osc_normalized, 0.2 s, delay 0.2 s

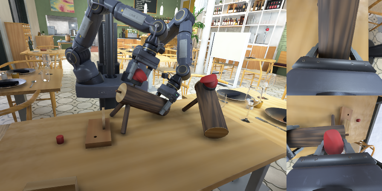R 463 42 1004, 8 -43 -90, 14 -89 43, 57. L 447 156 848, 9 -63 -77, -99 -13 0, 90. Base. Camera 1088 -156 1188, -87 32 -36, 33 94 5

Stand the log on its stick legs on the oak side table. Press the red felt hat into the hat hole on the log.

[0.004, -0.033, -0.065, 0.000, 0.000, 0.000, 0.14, 0.000, 0.000, 0.000, 0.000, 0.000, 0.000, -0.45, 0.000, 0.000, 0.000]
